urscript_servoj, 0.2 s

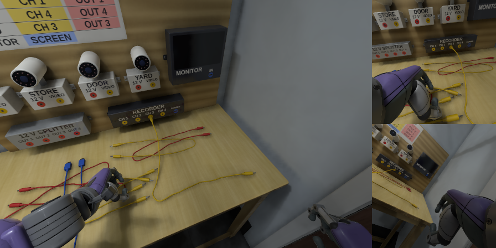R joints -31 6 34 142 80 -26 -51, 287 -300 81, 57 5 -82, 82 7 57, 18, tips 17 24 106, 17 70 108, 6 43 75, -10 40 66. L joints 24 58 -32 139 5 -70 101, 403 188 44, 23 -39 -89, -86 -51 0, 13, tips 17 -28 106, 17 -67 108, 6 -43 74, -10 -41 66. Torso joints 408. Base. Head 0 43. Camera 177 0 514, 74 0 -68, 0 -100 0
servoj([-0.5401, 0.1085, 0.5985, 2.4733, 1.3981, -0.4597, -0.8972]) # right
rq_move(208) # right
set_thumb([0.017, 0.024, 0.106]) # right
set_index([0.017, 0.070, 0.108]) # right
set_middle([0.006, 0.043, 0.075]) # right
set_ring([-0.010, 0.040, 0.066]) # right
servoj([0.4177, 1.0141, -0.5518, 2.4342, 0.0884, -1.2174, 1.7711]) # left
rq_move(222) # left
set_thumb([0.017, -0.028, 0.106]) # left
set_index([0.017, -0.067, 0.108]) # left
set_middle([0.006, -0.043, 0.074]) # left
set_ring([-0.010, -0.041, 0.066]) # left
set_torso([0.408])
set_base([0.000, 0.000, 0.0000])
set_head([-0.0012, 0.7424])

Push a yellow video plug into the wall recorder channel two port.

set_thumb([0.017, 0.023, 0.106]) # right
set_index([0.016, 0.070, 0.108]) # right
set_middle([0.006, 0.044, 0.075]) # right
set_ring([-0.010, 0.039, 0.066]) # right
servoj([0.4235, 0.9765, -0.5737, 2.3995, 0.0619, -1.2050, 1.7562]) # left
rq_move(221) # left
set_thumb([0.017, -0.027, 0.106]) # left
set_base([0.000, 0.000, 0.0001])
